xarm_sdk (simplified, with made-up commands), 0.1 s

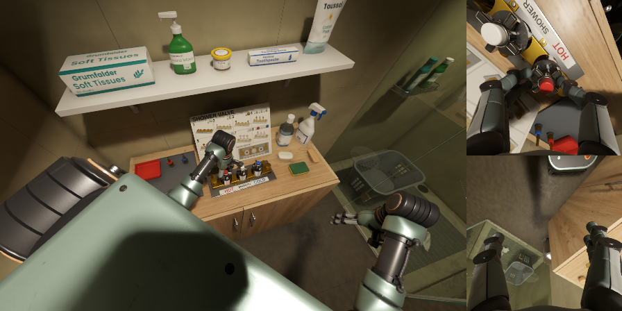R 461 -257 1013, 0 0 -100, 0 100 0, 126, tips 0 -75 146, 12 74 147, -12 74 147. L 449 288 943, 0 0 -100, -99 -10 0, 38, tips 0 28 146, 12 -27 147, -12 -27 147. Base. Head 32 54. Camera 116 39 1661, 50 31 -81, 53 -85 0
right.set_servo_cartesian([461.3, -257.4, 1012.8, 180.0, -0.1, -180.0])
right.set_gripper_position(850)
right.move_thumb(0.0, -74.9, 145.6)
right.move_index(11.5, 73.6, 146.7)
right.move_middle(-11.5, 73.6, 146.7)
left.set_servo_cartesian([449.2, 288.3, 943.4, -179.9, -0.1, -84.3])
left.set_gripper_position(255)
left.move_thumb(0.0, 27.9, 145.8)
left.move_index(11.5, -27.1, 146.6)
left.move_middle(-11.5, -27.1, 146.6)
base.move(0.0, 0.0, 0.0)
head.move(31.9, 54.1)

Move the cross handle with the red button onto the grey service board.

right.set_servo_cartesian([461.2, -257.4, 1012.9, 180.0, -0.1, -180.0])
left.set_servo_cartesian([449.1, 288.4, 943.8, -179.9, -0.2, -84.3])
left.set_gripper_position(206)
left.move_thumb(0.0, 24.9, 145.8)
left.move_index(11.5, -26.0, 146.6)
left.move_middle(-11.5, -26.0, 146.6)
base.move(0.1, 0.0, 0.0)
